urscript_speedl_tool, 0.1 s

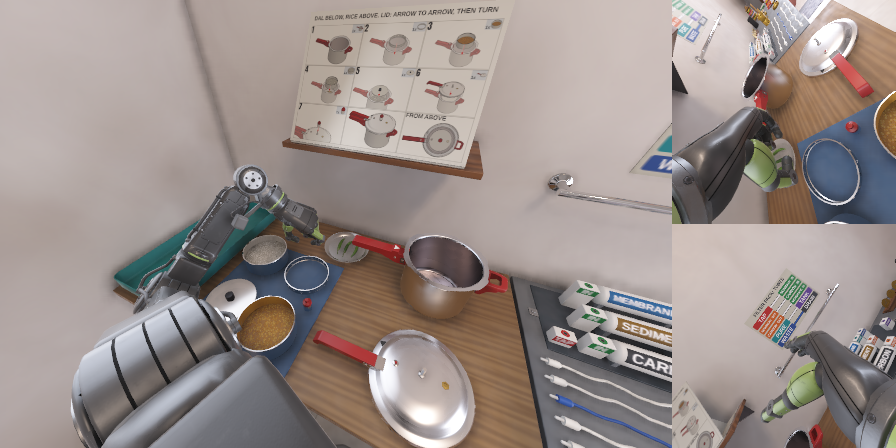R 448 180 89, -17 -16 97, 98 -10 16, 96, tips 15 -12 123, 21 106 124, 4 106 125, -13 107 122, -28 104 102. L -82 423 458, 5 98 22, -97 -1 25, 18, tips 17 -24 106, 17 -71 107, 6 -43 74, -10 -40 66, -21 -39 60. Base. Head 43 38. Camera 613, 0 61 79, 100 0 0

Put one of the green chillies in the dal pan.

speedl(in_tool([0.002, -0.003, -0.002, 0.00, 0.00, 0.00]), a=5) # right
rq_move(0) # right
set_thumb([0.000, 0.000, 0.000]) # right
set_index([0.000, 0.000, 0.000]) # right
set_middle([0.000, 0.000, 0.000]) # right
set_ring([0.000, 0.000, 0.000]) # right
set_little([0.000, 0.000, 0.000]) # right
speedl(in_tool([-0.071, -0.014, 0.069, 0.00, 0.00, 0.00]), a=5) # left
rq_move(214) # left
set_thumb([0.001, -0.032, -0.001]) # left
set_index([0.000, 0.031, -0.001]) # left
set_middle([0.000, 0.000, 0.000]) # left
set_ring([0.000, 0.000, 0.000]) # left
set_little([0.000, 0.000, 0.000]) # left
set_base([0.000, 0.000, 0.00])
set_head([0.00, 0.00])
